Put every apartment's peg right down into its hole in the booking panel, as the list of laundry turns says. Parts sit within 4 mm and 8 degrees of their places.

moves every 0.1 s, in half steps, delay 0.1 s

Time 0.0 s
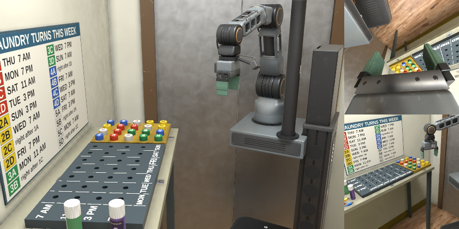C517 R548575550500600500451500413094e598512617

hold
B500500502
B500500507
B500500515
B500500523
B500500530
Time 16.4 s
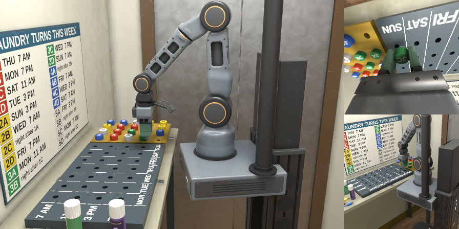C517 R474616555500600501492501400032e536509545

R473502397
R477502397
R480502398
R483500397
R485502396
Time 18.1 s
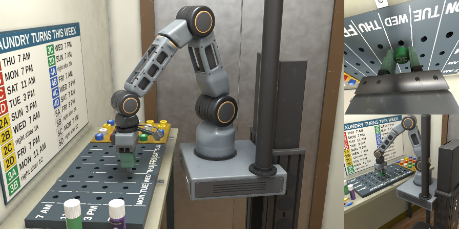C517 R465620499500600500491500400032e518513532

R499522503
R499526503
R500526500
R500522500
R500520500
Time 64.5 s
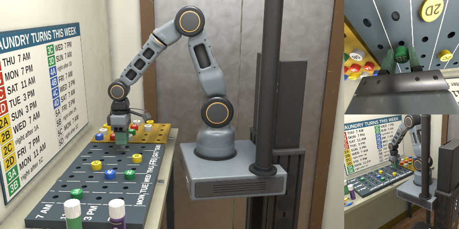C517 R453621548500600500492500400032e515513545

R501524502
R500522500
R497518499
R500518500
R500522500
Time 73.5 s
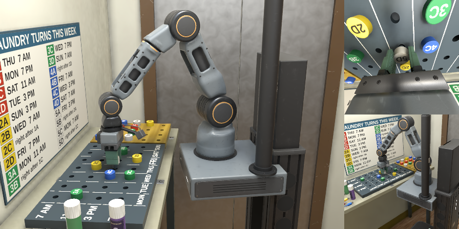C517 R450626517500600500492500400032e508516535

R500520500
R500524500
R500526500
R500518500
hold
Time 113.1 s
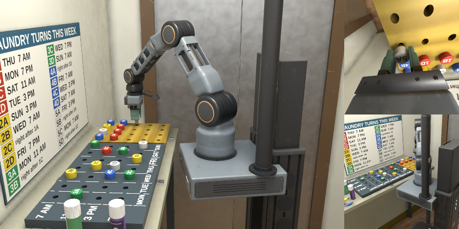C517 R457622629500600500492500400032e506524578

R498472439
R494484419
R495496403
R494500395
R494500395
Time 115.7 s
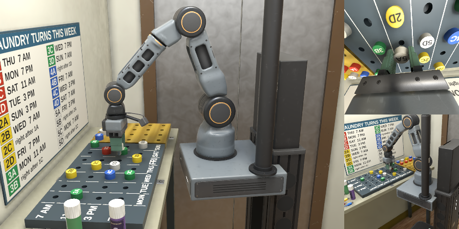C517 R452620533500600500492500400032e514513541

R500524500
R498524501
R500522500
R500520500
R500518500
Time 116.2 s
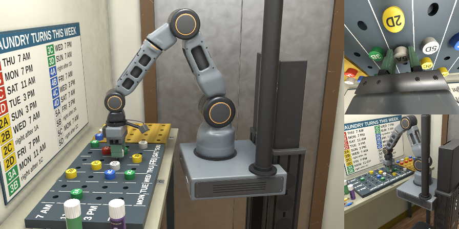C517 R452626533500600500492500400032e510515540

R500520500
R500524500
R500526500
R500518500
hold
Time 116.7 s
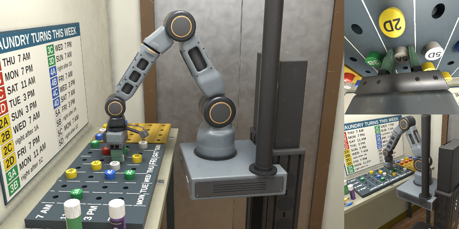C517 R452631533500600500492500400032e506516540

hold
R500508500500500500510
R500504500500500500513
R500502500
hold
hold
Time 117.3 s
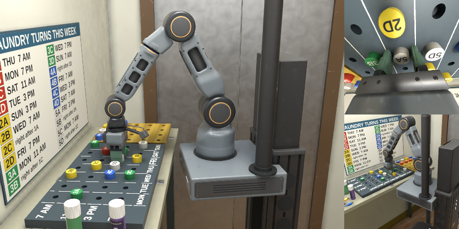C517 R452631533500600500492500400045e506516540

R500496500
R500486500
R500474500
R499464503
R497460510
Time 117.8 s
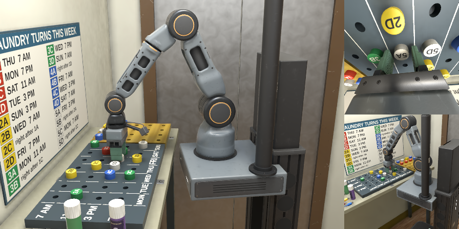C517 R452627533500600500492500400045e508515540

R493466526
R488476547
R482488569
R478496586
R475500591
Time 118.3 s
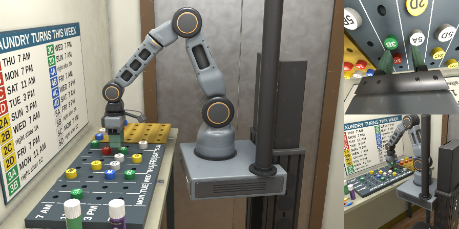C517 R449620545500600500492500400045e512513544

R476500593
R477500590
R477502590
R478504586
R480506581
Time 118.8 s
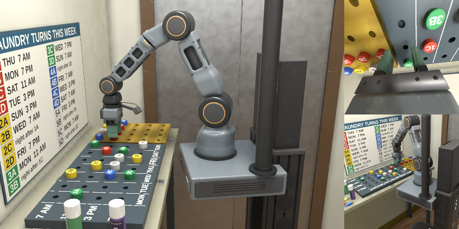C517 R442620570500600500492500400045e506516552

R483508567
R487510550
R491510531
R496510517
R498508507
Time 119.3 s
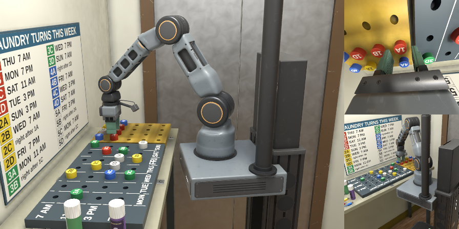C517 R439623584500600500492500400045e501520559

hold
hold
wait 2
R500510500
R498524501
R498530501
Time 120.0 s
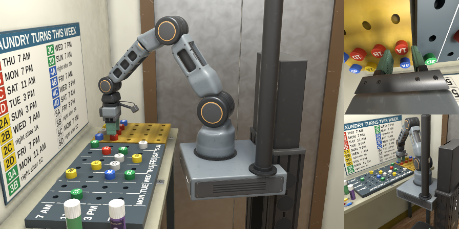C517 R439624585500600500492500400045e500521560

R500530500500500500478
R500522500
R500512500
R500506500
hold
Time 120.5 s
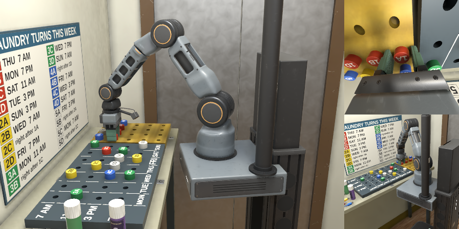C517 R438631585500600500492500400039e496523561

hold
R500500500500500500490
R500500500500500500490
R500496500
R500488500
R500476500
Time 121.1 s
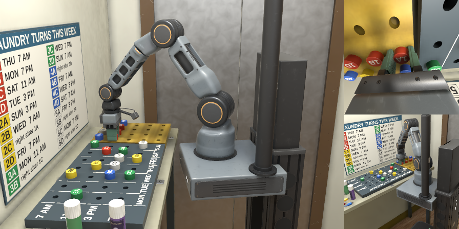C517 R439630585500600500492500400032e496523561

R500466500
R499458496
R496458489
R492462473
R486468454
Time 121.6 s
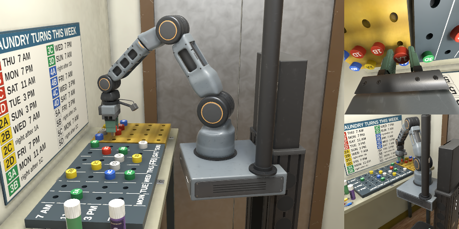C517 R438620583500600500492500400032e501520559

R481476434
R476490417
R473498408
R472500406
R473500408
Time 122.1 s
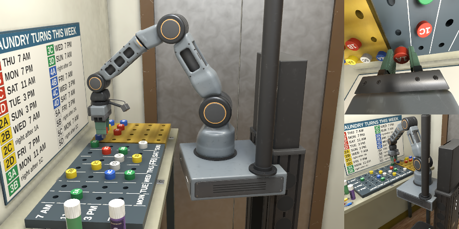C517 R432616562500600501492501400032e501519551

R473500408
R472502406
R472500406498500501500
R473502410
R476504415
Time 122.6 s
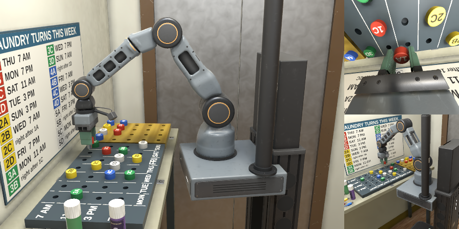C517 R424616537500600500492500400032e496521542

R480508426
R483510440
R488510459
R493512477
R496510489
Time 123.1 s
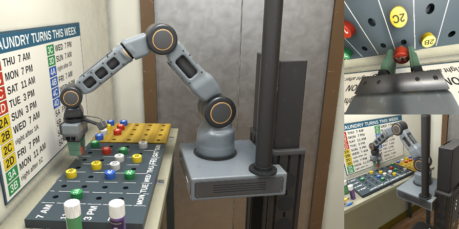C517 R419619520500600500492500400032e491525535

hold
hold
R500498500
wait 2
R500510500
R498520501
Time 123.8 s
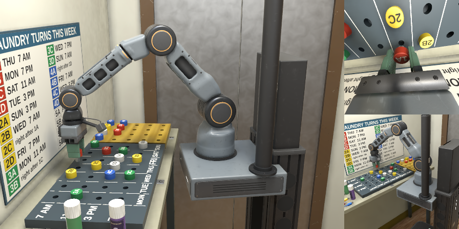C517 R419620519500600500492500400032e490526534

R498524501
R500524500
R500522500
R500520500
R500518500
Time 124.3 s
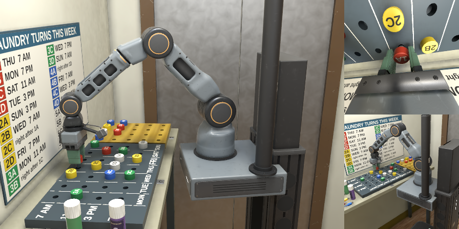C517 R419626519500600500492500400032e487529533

R500520500
R500526500
R500526500
R500518500
hold
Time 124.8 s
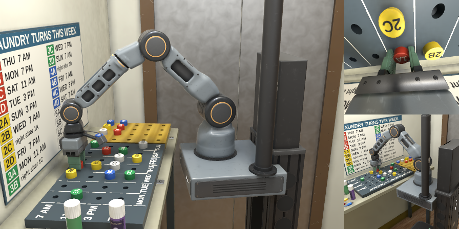C517 R419631519500600500492500400032e485531533

hold
R500506500500500500510
R500502500500500500513
hold
hold
R500498500
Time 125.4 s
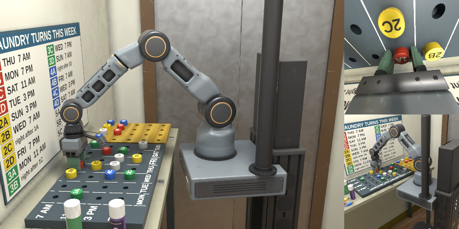C517 R419631519500600500492500400045e485531533

R500496500
R500486500
R500474500
R501464504
R502458512
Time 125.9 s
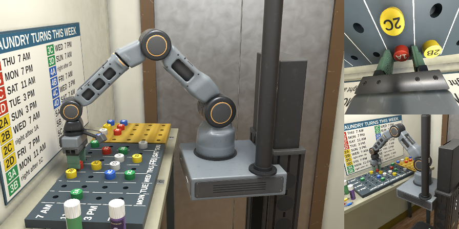C517 R419628519500600500492500400045e486529533

R508464531
R514476552
R519488576
R524496594
R527500601
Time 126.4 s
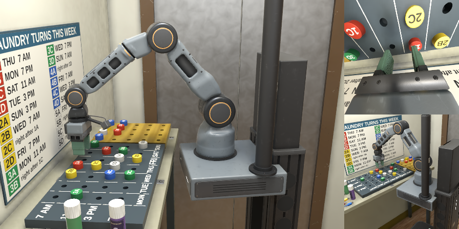C517 R422620531500600500492500400045e492524539

R527500601
R527500603
R525500604
R525500604
R527500603
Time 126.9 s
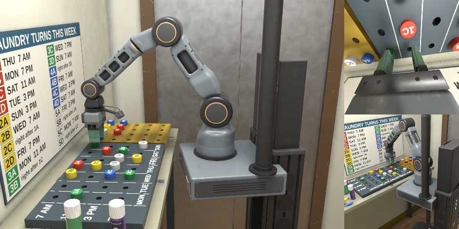C517 R429620559500600499492499400045e497521549

R527500603
R527500601
R524502596
R521504588
R518508573
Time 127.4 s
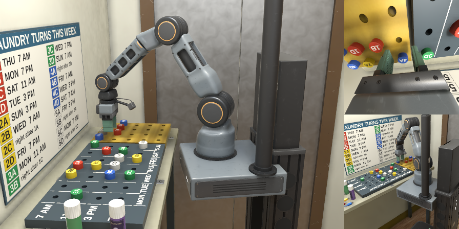C517 R436620586500600499492499400045e500521560

R515510554
R509510535
R504510520
hold
R501502502
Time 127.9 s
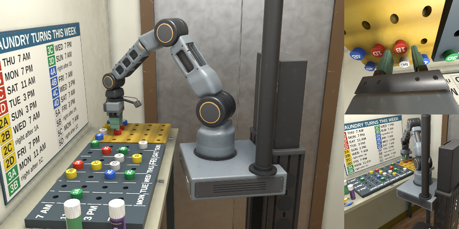C517 R440623600500600500492500400045e499523566

hold
hold
hold
R500512500
R500524500
R500530500
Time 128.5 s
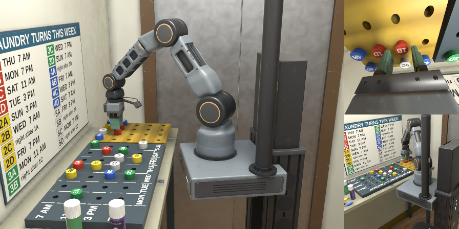C517 R440624600500600500492500400045e499523566

R500528500500500500478
R500522500
R500512500
R500506500
hold
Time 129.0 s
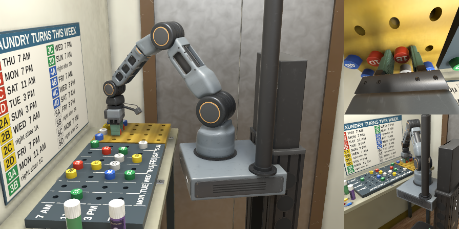C517 R440631600500600500492500400037e496526568

R500502500500500500490
R500502500500500500490
R500500500500500500490
R500492500
R500482500
R500470500
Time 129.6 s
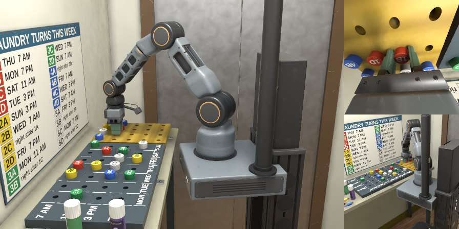C517 R440630600500600500492500400032e496525568

R499462498
R501458491
R505458479
R507466458
R510472438
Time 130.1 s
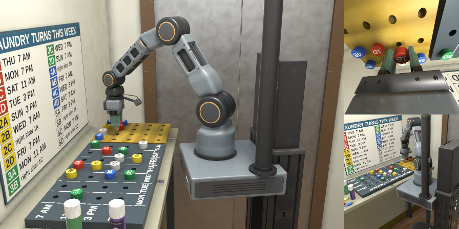C517 R441619597500600500492500400032e501521564

R513484418
R517494401
R519500394
R519500394
R517500395
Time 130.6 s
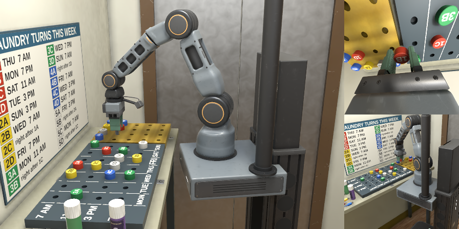C517 R445616572500600500492500400032e509515554

R517500395
R517500395
R518500392
R519500394
R518500392
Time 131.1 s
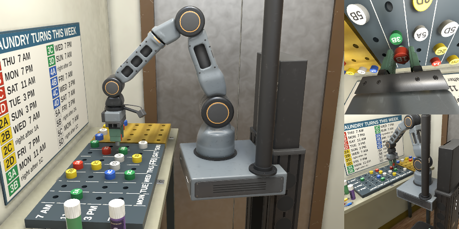C517 R450616543500600501492501400032e515513544

R519500394
R518500392
R516500393
R518500392
R519500394
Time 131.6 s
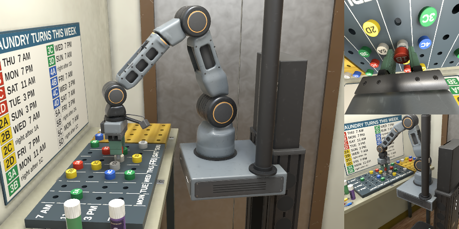C517 R455616514500600501492501400032e516512537

R519500394
R516500393
R516502393
R516504397
R515504406
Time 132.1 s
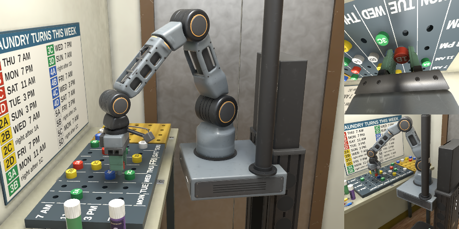C517 R460617485500600501492501400032e514515527

R511508425
R510512443
R506512461
R502512478
hold
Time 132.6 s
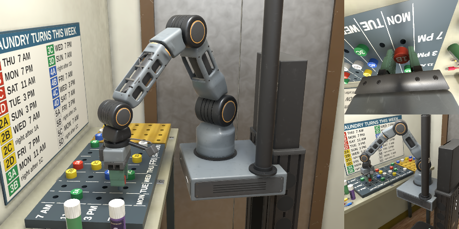C517 R462619469500600501492501400032e511519517

R499502498
hold
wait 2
R500510500
R500520500
R500524500
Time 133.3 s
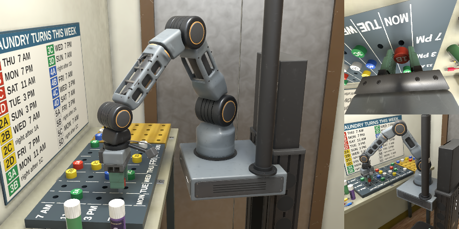C517 R462621468500600500492500400032e510520516

R500524500
R500522500
R500518500
R500518500
R500520500
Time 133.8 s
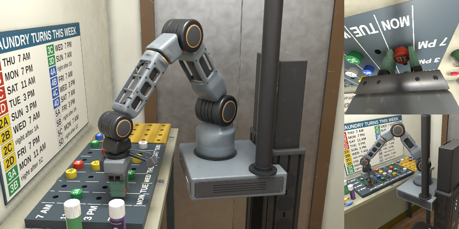C517 R462627468500600500492500400032e508522513

R500524500
R500526500
R500518500
hold
hold
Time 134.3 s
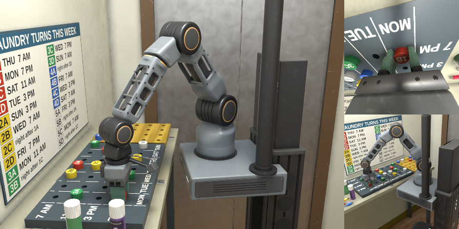C517 R462631468500600500492500400032e506523512

R500508500500500500510
R500504500500500500513
R500502500
hold
hold
hold
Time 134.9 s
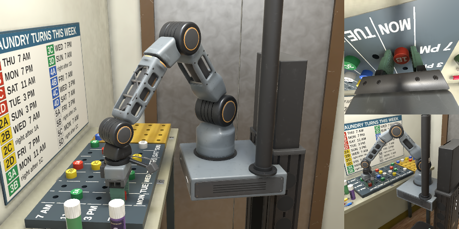C517 R462631468500600500492500400045e506524512

hold
R500496500
R500486500
R500474500
R500464504
R498460511
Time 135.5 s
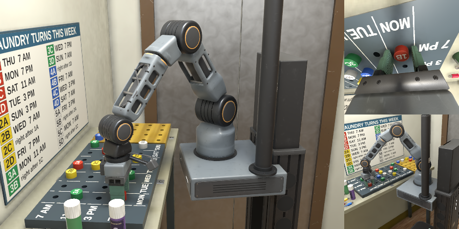C517 R462628468500600500492500400045e507522513

R495466530
R492476552
R487488578
R485496594
R483500601
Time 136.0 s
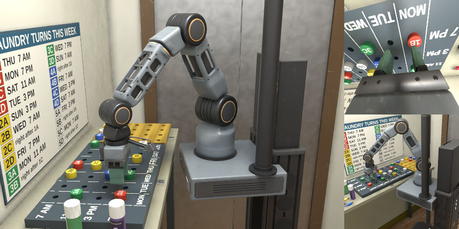C517 R461620479500600500492500400045e511517522

R486500602
R486500602
R484500603
R483502601
R484502603
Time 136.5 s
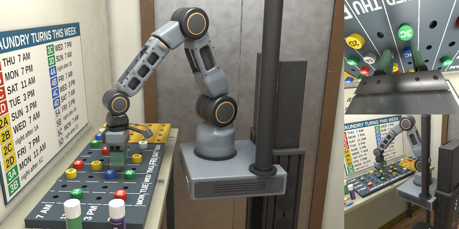C517 R457620507500600500492500400045e514514533

R484500603
R484500603
R482500603
R482500603
R484500603
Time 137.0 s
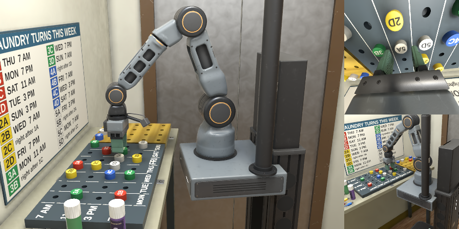C517 R453620532500600499492499400045e515513542

R484500603
R485500605
R484500603
R482500603
R483500605
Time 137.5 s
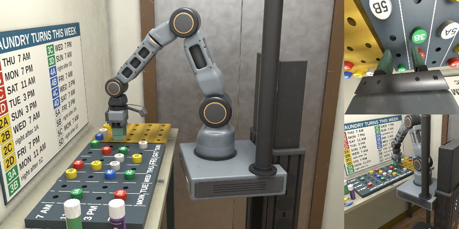C517 R449620563500600499492499400045e511514550

R483500605
R482500603
R483502601
R483502601
R485502598
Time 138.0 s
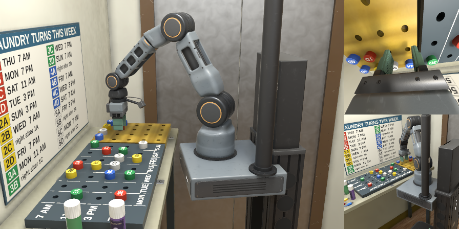C517 R445620591500600499492499400045e505518561

R485504589
R490508573
R492510557
R492510535
R495510519
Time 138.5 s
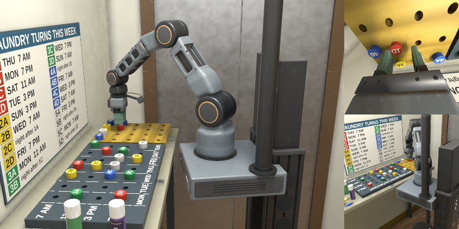C517 R442622613500600499492499400045e499525572

R498508507
hold
hold
hold
hold
R498510501
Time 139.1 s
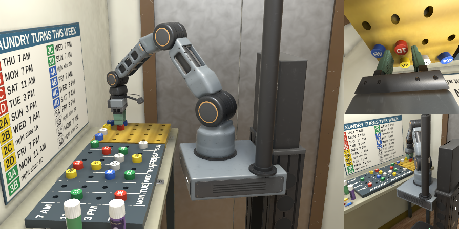C517 R441623615500600500492500400045e498527573

R499522503
R501530502
R500530500500500500478
R500522500
R500514500
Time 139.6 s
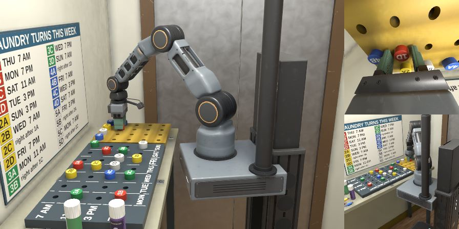C517 R441630615500600500492500400045e496529575

hold
hold
R499500498500500500463
hold
R500498500
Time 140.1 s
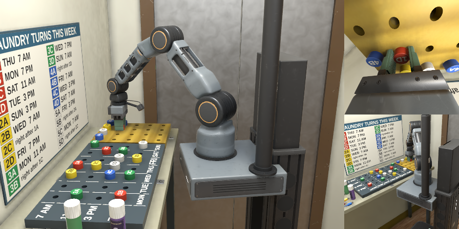C517 R441631615500600500492500400032e495530575

R500490500
R500480500
R500470500
R502464499
R501460491
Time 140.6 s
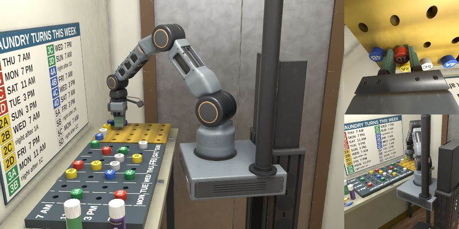C517 R441626615500600500492500400032e497528574

R500460478
R501464459
R503472441
R506484421
R505494403
